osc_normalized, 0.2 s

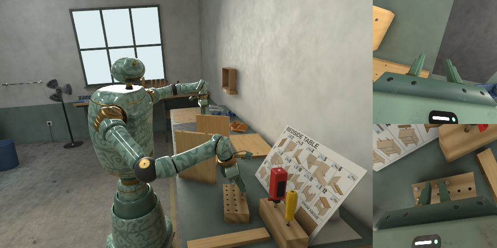R 644 -292 906, 42 2 -91, 4 -100 0, 19. L 426 372 1012, -1 -1 -100, -28 96 0, 50. Base. Camera 575 -1039 1443, -18 93 -32, 98 17 -7

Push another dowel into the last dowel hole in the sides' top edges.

[0.000, 0.003, -0.090, 0.001, -0.009, 0.001, 0.65, 0.000, 0.000, 0.000, 0.000, 0.000, 0.000, 0.09, 0.000, 0.000, 0.000]
